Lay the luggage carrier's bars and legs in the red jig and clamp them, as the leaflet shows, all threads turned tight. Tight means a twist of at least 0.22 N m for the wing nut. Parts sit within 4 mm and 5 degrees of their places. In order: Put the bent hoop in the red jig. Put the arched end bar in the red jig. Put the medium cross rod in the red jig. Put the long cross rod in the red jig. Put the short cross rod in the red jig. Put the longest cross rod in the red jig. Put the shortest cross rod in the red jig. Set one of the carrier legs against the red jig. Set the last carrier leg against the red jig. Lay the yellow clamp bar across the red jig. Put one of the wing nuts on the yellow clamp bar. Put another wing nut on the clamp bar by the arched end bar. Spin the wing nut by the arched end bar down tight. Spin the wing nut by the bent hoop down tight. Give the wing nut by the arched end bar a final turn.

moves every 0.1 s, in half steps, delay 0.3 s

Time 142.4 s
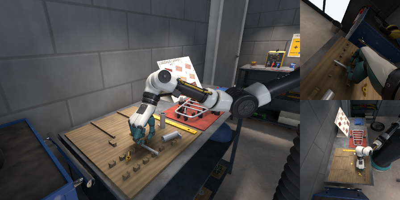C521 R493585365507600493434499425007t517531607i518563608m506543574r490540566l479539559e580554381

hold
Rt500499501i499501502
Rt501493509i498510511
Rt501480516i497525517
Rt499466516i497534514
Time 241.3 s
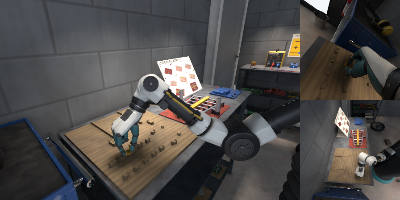C521 R478583355500600500420500440006t516532624i516561626m506545566r490542559l478541553e561569346

hold
B499500500
B491501500
R502496498 B477503500
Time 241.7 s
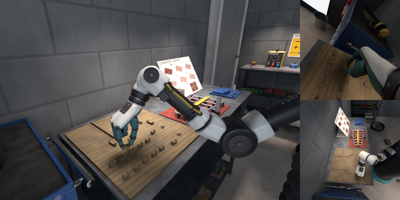C521 R478579355500600500420500440005t515533625i516561626m507544568r490541560l478540554e560567346

B461505501
B450506502
B444506502
B446506501
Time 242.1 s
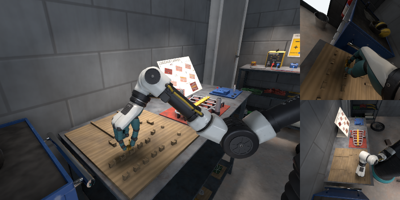C521 R479579354500600500420500440005t515533625i516561626m507544568r490541560l478540554e564567344

B457505501
R490504502 B471504501
hold
hold
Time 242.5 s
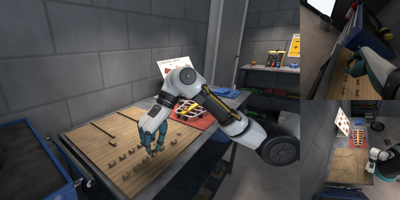C521 R503578345499600500420499440005t515533625i516561626m507544568r490541560l478540554e584568337

hold
hold
hold
hold
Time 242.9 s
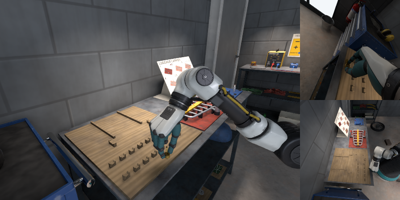C521 R508578342500600500420500440005t515533625i516561626m507544568r490541560l478540554e590567335

hold
hold
hold
hold
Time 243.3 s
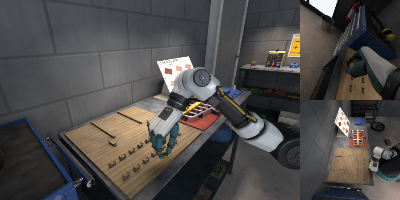C521 R508578343500600500420500440005t515533625i516561626m507544568r490541560l478540554e590567334

hold
hold
hold
hold
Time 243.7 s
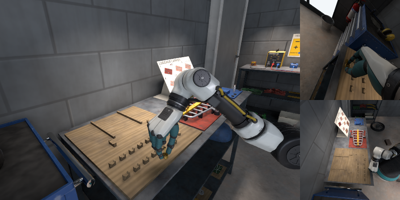C521 R508579343500600500420500440005t515533625i516561626m507544568r490541560l478540554e590567334

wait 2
R518492539500514500500t501505498l501500501
R534486580500528500500
R545482610500536500500
R545482608500536500500
R545482608500536500500
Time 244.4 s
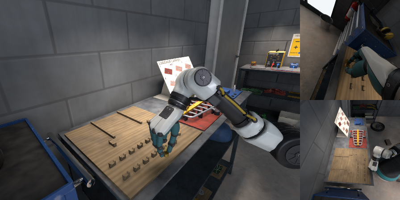C521 R510578347500600500417500444005t515533624i516561626m507544568r490541560l479540554e591568335

R543482606500536500500
R543482606500536500500
R545484606502536500500
R547486606502536500500
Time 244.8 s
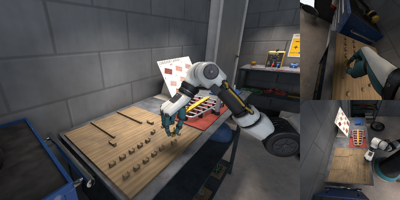C521 R518575369500600500406500466005t516533624i516561626m507544568r490542560l479540555e598572350

R547484606502536500500
R551486606500536500500
R553486604500536500500
R555490602500536500500
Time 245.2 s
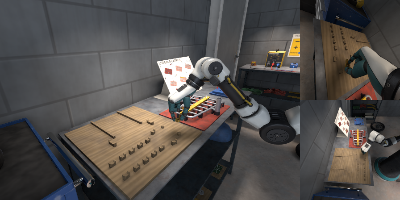C521 R526573390499600500401499490005t516533624i516561626m507544568r490542560l479540555e607572365

R557492601502538500500
R559494601502538500500
R561494599500538500500
R565496597500538500500
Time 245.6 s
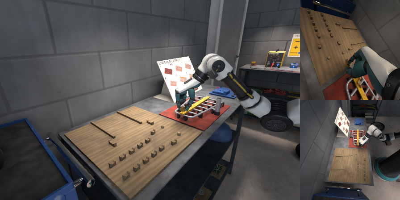C521 R537571411500600500401500514005t516533624i516561626m507544568r490542560l479540555e618569380

R567498597500538500500
R568502593502536500500
R570502593502536500500
R572504591502536500500
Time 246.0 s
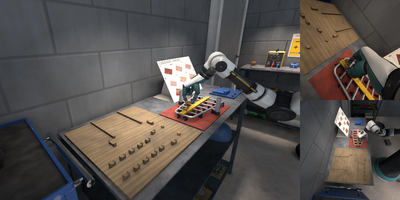C521 R548571431500600500408500539005t516533624i516561626m507544568r490542560l479540555e631564391

R574504591500538500500
R574506589500538500500
R576506588500538500500
R576506588502538500500
